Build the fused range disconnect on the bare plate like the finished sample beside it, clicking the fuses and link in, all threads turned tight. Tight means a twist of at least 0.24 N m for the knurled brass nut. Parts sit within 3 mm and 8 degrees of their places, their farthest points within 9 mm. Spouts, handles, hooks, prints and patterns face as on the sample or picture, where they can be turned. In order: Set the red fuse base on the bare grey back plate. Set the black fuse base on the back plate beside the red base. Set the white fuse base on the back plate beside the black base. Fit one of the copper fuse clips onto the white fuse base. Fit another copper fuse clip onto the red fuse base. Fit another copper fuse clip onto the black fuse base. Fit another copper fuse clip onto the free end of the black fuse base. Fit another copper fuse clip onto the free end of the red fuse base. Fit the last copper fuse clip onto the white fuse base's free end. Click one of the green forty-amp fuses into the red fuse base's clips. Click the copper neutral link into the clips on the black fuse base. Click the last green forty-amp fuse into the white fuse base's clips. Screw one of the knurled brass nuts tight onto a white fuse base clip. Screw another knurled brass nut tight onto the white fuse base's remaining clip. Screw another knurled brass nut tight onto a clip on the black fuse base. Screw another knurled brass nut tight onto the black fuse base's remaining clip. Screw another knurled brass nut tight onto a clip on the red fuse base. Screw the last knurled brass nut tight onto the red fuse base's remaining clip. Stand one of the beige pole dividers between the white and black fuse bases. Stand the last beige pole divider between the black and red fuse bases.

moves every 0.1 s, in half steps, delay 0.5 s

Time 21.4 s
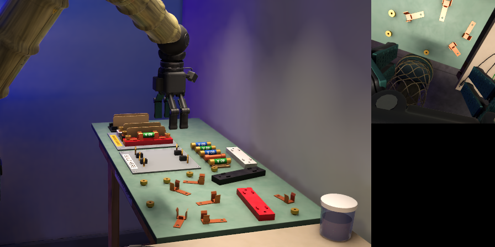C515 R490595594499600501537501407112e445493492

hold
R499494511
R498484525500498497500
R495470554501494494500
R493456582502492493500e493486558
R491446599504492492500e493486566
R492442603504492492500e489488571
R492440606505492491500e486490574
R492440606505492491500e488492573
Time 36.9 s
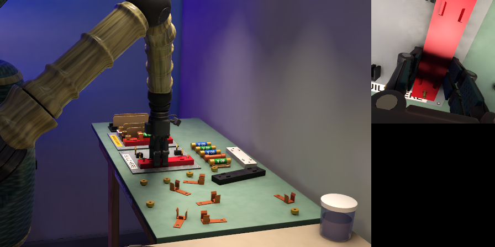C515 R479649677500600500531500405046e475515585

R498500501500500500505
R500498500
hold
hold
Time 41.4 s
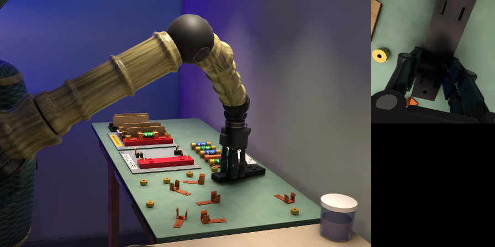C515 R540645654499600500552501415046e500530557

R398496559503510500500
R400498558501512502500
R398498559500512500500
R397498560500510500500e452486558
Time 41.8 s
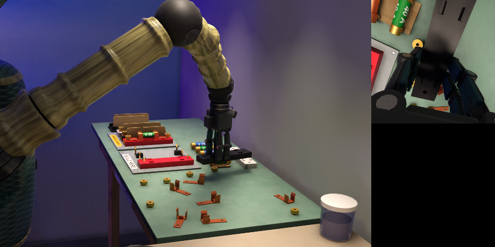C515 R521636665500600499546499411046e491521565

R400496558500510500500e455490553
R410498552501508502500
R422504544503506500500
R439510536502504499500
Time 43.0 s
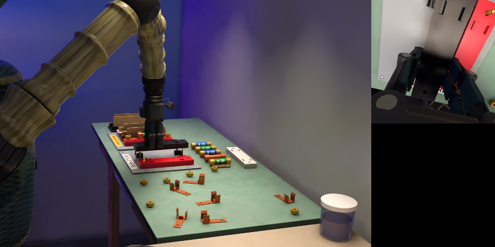C515 R474640692500600499531499405046e468516593

hold
R500498497
hold
hold
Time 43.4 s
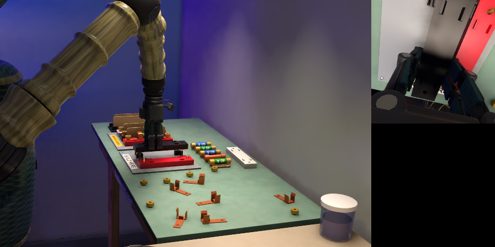C515 R474640692500600500531500405046e468516593

hold
hold
R500500500
R502504499e509506498
R502508499e509508498
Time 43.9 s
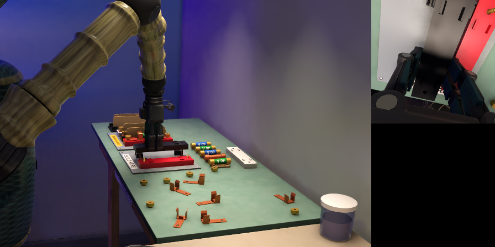C515 R474640692500600500531500405046e468516593

R500508500e504504502
R498508501e500502503
R497508500e500504503
R499510498e500504503
R500510500e500502503
R500508500e501502504
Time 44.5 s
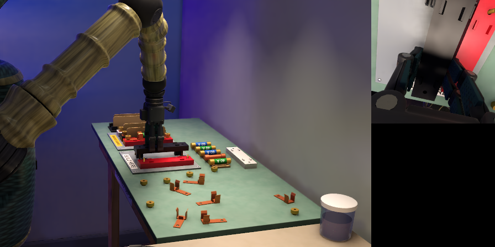C515 R474642692500600500531500405046e470517593

R500508500e500502503
R500508500e500502503
R499510498e498504504
R500510500e498504504
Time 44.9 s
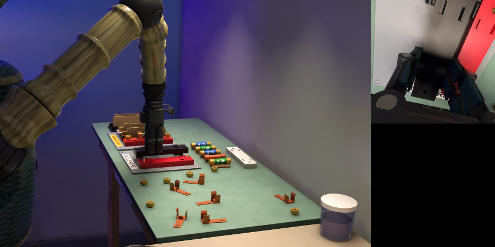C515 R474644692500600500531500405046e470518594

R500510500e501504504
R500508500e501502504
R499510498e500502503
R499510498e500504503
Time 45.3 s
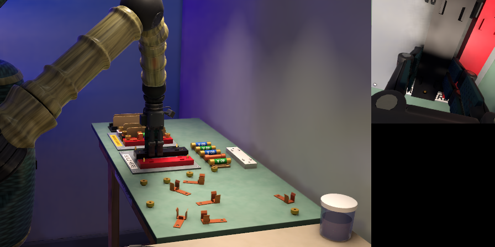C515 R474647692500600500531500405046e470519595

R500506500e500502503
R500498500
hold
hold
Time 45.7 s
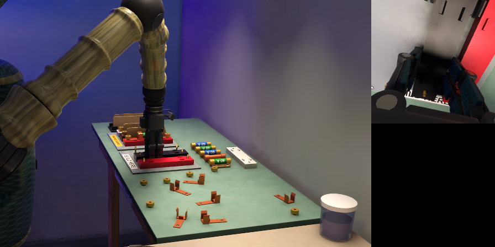C515 R474649692500600500531500405046e471520596

hold
hold
hold
R498500501500500500510
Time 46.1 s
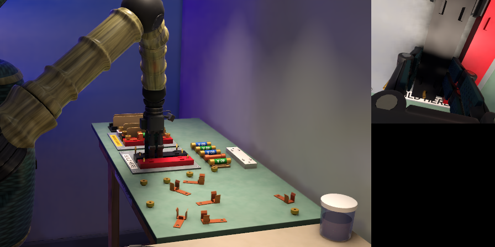C515 R474650692500600500531500405046e471520596

R498500501500500500505
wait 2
R500496500
R502480499
R508464501500494500511
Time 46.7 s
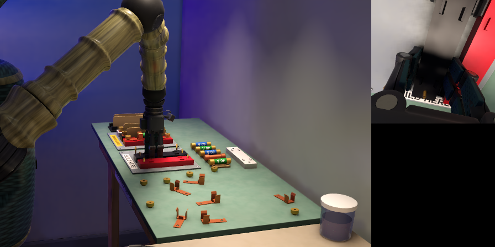C515 R474650692500600500531500405055e471521596

R538454502500480500500
R572456502500464500500
R600474505500452500500e566542463
R613492507500444500500e574564470
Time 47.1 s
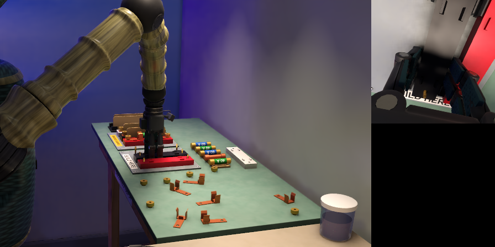C515 R474648692500600499531500405051e470520596

R617502509498436501500e569572476
R616502508500430500500e561572483
R617500506500428500500e554572486
R616500508500428500500e545572494
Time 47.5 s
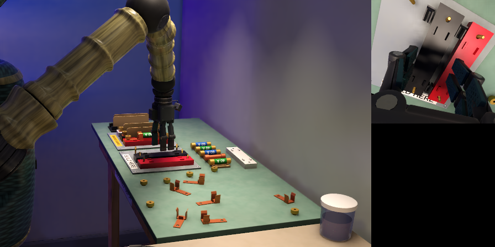C515 R488639693500600500553500415062e479523589

R617502509499430498500e535572502
R614502509500432497500e528570508
R613502507502438499500e520568515
R604502507502448499500e513566525
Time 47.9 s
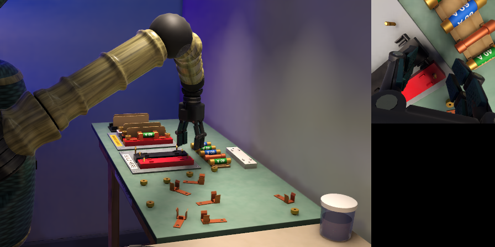C515 R517639694499600500591501459062e493539585

R587510508500460497500e505560527
R565518509500470497500
R536522506500480497500
R515522503500490497500
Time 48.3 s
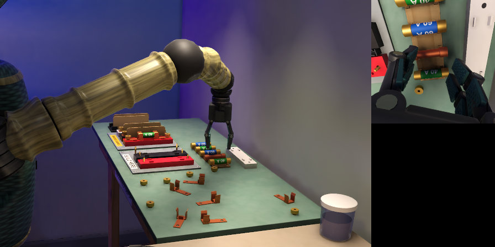C515 R542640696499600500600501506062e499555587

R504512502
hold
hold
hold
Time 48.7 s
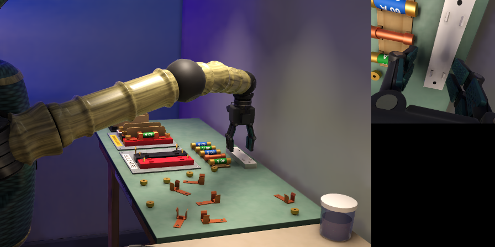C515 R554644697499600500597501526062e500566592

hold
hold
hold
R498500501
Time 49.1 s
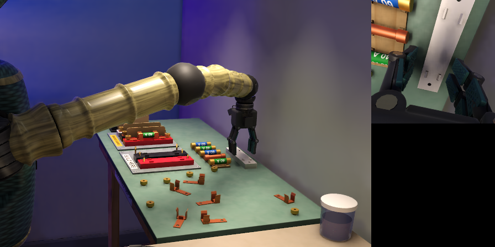C515 R555645697500600500596500527062e500567592

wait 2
R500500500
R507510499
R514522501
R510532502
R503532500500498500479
R500518500
R499508498500500500500
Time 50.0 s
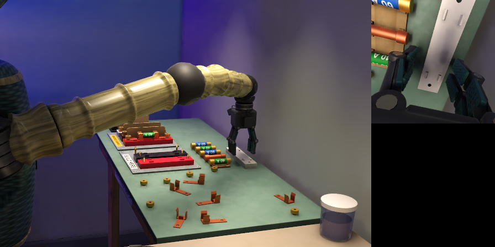C515 R555646697500600500596500527062e500568593

hold
hold
R500502500500500500494
hold
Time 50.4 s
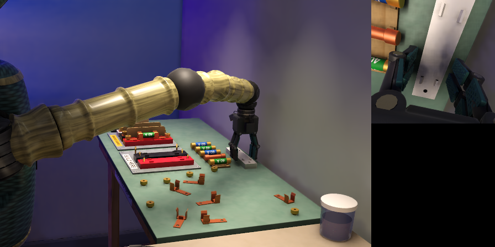C515 R557652697500600500596500527046e500572594

hold
hold
R497482500500504500500
R490460501500510500500
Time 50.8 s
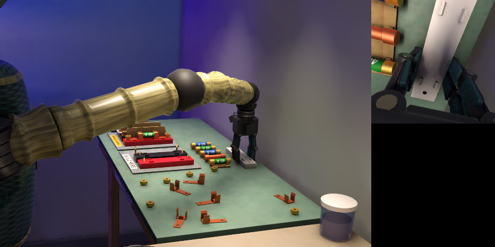C515 R557652697500600500596500527046e500572594

R464434504500522500500e496450483
R431424508500536500500
R402442511500548500500
R384466514501556502500
R374486514501562502500e475430492
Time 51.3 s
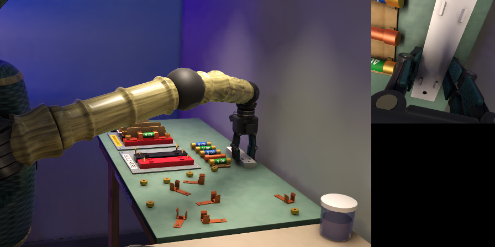C515 R556648697500600500597500524046e499569594

R372492515501566502500e470438502
R372496515501568502500e462438511
R372496515501570502500e453438518
R372498515501568502500e445438525
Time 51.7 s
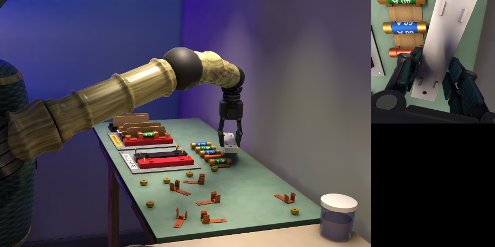C515 R533636700501600500599499484046e496552590

R372498515501566502500e439440530
R375496516500562500500e435444531
R379498515500554500500
R395502512501542502500
